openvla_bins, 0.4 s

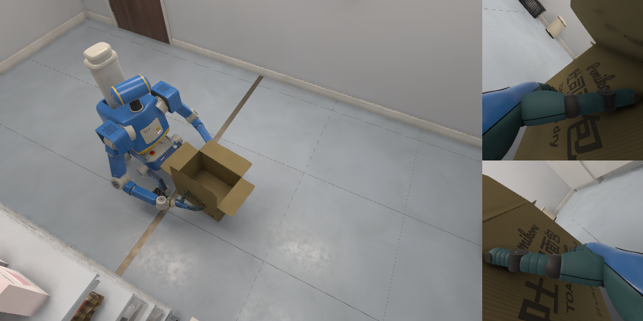R -314 252 1893, 74 -53 41, 63 76 -17, 96, tips 105 -1 82, 25 130 111, 5 139 114. L -182 93 2002, -37 79 -49, -90 -44 -4, 96, tips 105 1 83, 24 -126 113, 5 -137 116. Base. Camera 1959, 0 -56 -83

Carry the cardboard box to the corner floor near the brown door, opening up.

128 128 128 128 128 128 255 128 128 128 128 128 128 128 128 128 128 128 128 128 128 128 255 128 128 128 128 128 128 128 128 128 212 174 140
